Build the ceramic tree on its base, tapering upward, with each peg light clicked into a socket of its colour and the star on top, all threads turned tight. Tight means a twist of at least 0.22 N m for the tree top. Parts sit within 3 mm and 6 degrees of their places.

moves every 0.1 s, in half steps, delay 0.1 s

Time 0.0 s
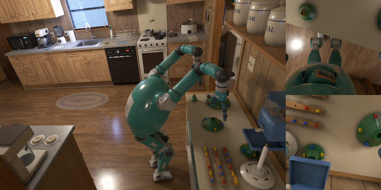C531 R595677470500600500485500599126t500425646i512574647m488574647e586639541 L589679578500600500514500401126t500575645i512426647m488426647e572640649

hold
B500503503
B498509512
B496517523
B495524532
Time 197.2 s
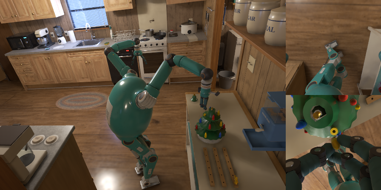C531 R581685494499600500447499415000t500493644i512513647m488499642e538622554 L472682706500600500599500485126t500575645i512426647m488426647e406632671

hold
hold
R492504504
R486506508
R489504507t500519490i500472485
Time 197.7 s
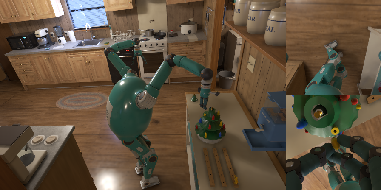C531 R580685495499600500447500415000t500493644i512513647m488499642e537622555 L471682706500600500599500485126t500575645i512426647m488426647e406632671

hold
hold
hold
R503504499496500500500
R504508500492500499500
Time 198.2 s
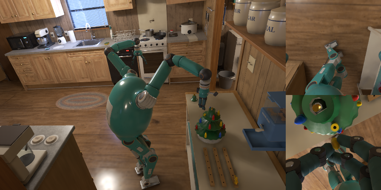C531 R580686495499600499447499415000t500493644i512513647m488498642e537623556 L471682706500600500599500485126t500575645i512426647m488426647e406632671

R507518498485498499500
R508524496484498498500
R506528496488500498500
R503530497494500500500
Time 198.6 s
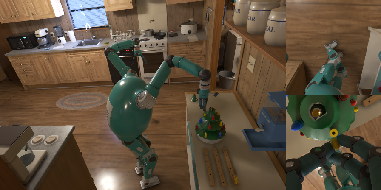C531 R581690494500599490448491415000t500493644i512513647m488498642e537628561 L471682706500600500599500485126t500575645i512426647m488426647e406632671

R503528499i500471484
R500522500
R500520500
R500524500
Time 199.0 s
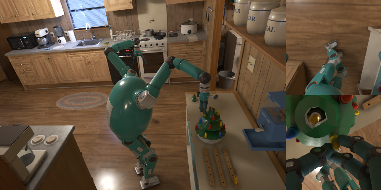C531 R581694494501599488448490415000t500493644i512513647m488498642e538630562 L471682706500600500599500485126t500575645i512426647m488426647e406632671

R498528499
R498526499
R498526499t500522487i500476489
hold
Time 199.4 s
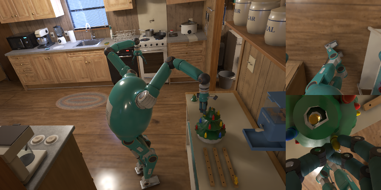C531 R581696494502599487448490415000t500494644i512514647m488498642e539631562 L471682707500600500599500485126t500575645i512426647m488426647e406632671

R499524497
hold
R497522497t500516491i500480492m500493496
R499514497t500505498i500493498m500497499
R499504497t500499500i500501500m500501500
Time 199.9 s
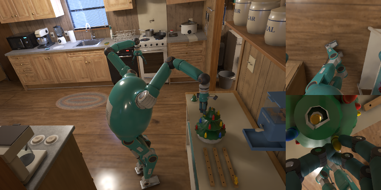C531 R582696495501599487448489415000t500494643i512515647m488499643e539631562 L471682707500600500599500485126t500575645i512426647m488426647e406632671

R501498498t500498500i500502500m500502500
R500492500t500497500i500503500m500503500
R500488500t500496500i500503500m500504500
R500480500t500487501i500510499m500518502
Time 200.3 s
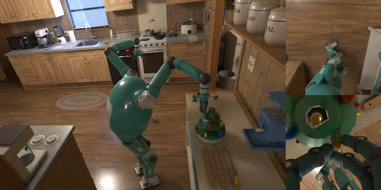C531 R582694494500599488448490415005t500489643i512519647m488503643e538630562 L471682706500600500599500485126t500575645i512426647m488426647e406632671

R500460500503500499500t500487501i500507499m500519503
R500438500506500500500t500489501i500503499m500516503
R499422497512500502500t500494501m500509502
R500420496516500502500i500499500
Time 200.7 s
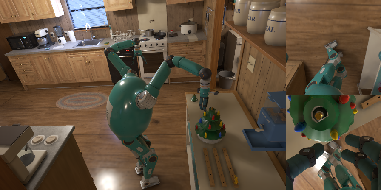C531 R582680495500600494448495415029t500476645i512524646m488521646e537624558 L471682706500600500599500485126t500575645i512426647m488426647e406632671

R500438496515500501500m500503501
R499460497508500501500
R500482500
hold
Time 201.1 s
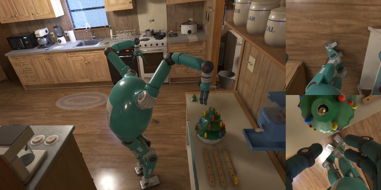C531 R582672494499600500448499414031t500476645i512523646m488523647e536619553 L471682706500600500599500485126t500575645i512426647m488426647e406632671

R500502500
hold
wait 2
B498498504
B492492516
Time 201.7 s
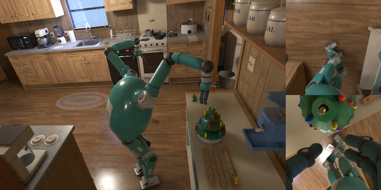C531 R581672494499600499448499414031t500476645i512523646m488523647e536619553 L471682706500600500599500485126t500575645i512426647m488426647e405632671

B485483532
B478475545
B474470553
R498500495502500501500 B473469555
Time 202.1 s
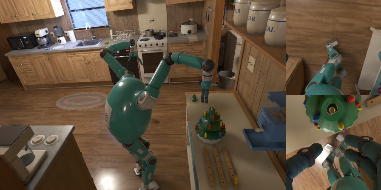C531 R584672498499600499457499410031t500476645i512523646m488523647e532619550 L452682697500600500600500495126t500575645i512426647m488426647e388632652

B476472552
B481478542
R503502503 B488486526
B495495510
